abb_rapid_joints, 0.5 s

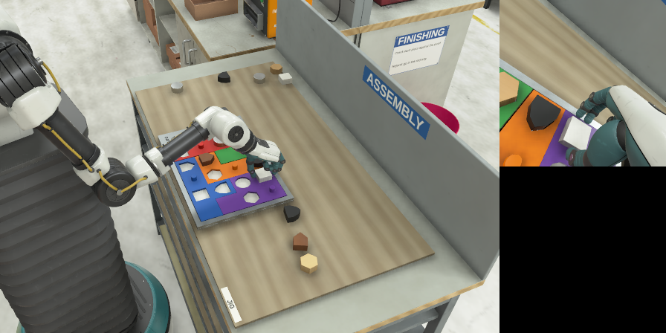R joints 16 12 91 3 -71 15, 529 -330 49, 0 1 -100, 97 -26 0, 44, tips 15 17 125, 24 77 126, 6 76 125, -10 40 64, -22 39 56. Torso joints 449. Base. Camera -110 -1138 1021, 43 59 -68, 81 -59 0
MoveAbsJ [15.8,12.0,90.7,2.7,-70.6,15.5], vmax, fine, tool0;
g_MoveTo 44.3;
Set_thumb [15.1,17.1,124.7];
Set_index [24.0,76.8,125.8];
Set_middle [6.1,76.0,125.5];
Set_ring [-9.9,40.4,63.6];
Set_little [-21.7,39.0,56.5];
Set_torso [449.1];
Set_base [0.0,0.0,0.0];

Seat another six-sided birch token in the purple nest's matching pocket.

MoveAbsJ [14.1,22.0,95.3,10.0,-73.9,20.5], vmax, fine, tool0;
g_MoveTo 49.2;
Set_thumb [15.2,14.1,124.7];
Set_index [24.0,78.7,125.8];
Set_middle [6.1,79.0,125.5];
Set_ring [-9.9,40.4,65.4];
Set_little [-21.1,39.0,58.7];
